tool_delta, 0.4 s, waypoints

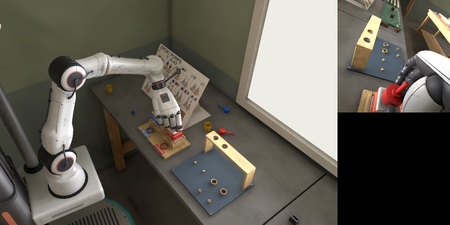R 20 993 982, 13 99 1, 32 -4 -95, 30, tips 23 31 156, 23 102 158, 9 62 105, -14 57 94, -30 56 85. Base. Camera 1942, -1 68 73, 100 1 0

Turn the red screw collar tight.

R501500499511505418499t500500500i500500499m500500500r500500499l501499499 B500500500
